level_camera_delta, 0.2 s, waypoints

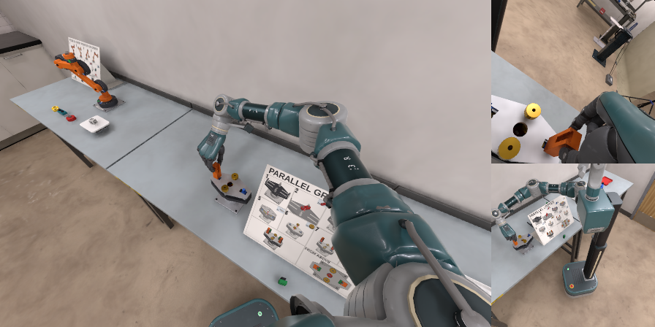R -113 537 440, -3 100 -1, -57 -2 -82, 10, tips 15 28 124, 16 62 126, 7 45 63, -10 43 56, -22 42 51. Base. Camera 1517, 0 76 65, 100 0 0

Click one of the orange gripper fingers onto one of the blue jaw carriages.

R500499500500500500501t500499500i500500500r500500500l500500500 B500500500
